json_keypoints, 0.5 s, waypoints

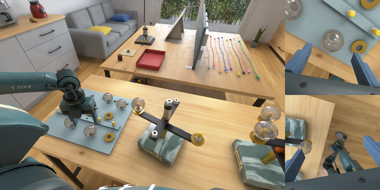R 330 -441 371, -1 -1 -100, -78 -62 1, 110. L 304 412 113, -1 -1 -100, 50 -87 0, 74. Base. Head 28 42. Camera 103 39 581, 66 35 -67, 47 -88 0
{"right": {"points": [331.3, -439.8, 490.9, 380.8, -400.3, 370.0, 278.8, -481.0, 371.8]}, "left": {"points": [305.0, 412.7, 232.6, 327.7, 371.0, 112.7, 280.7, 452.5, 112.4]}, "base": [0.0, 0.0, 0.000], "head": [0.488, 0.735]}

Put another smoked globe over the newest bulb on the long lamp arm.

{"right": {"points": [331.5, -439.8, 490.8, 381.0, -400.3, 369.9, 279.0, -480.9, 371.7]}, "left": {"points": [305.8, 411.5, 165.6, 328.5, 369.9, 45.7, 281.6, 451.5, 45.4]}, "base": [0.2, 0.1, 0.000]}
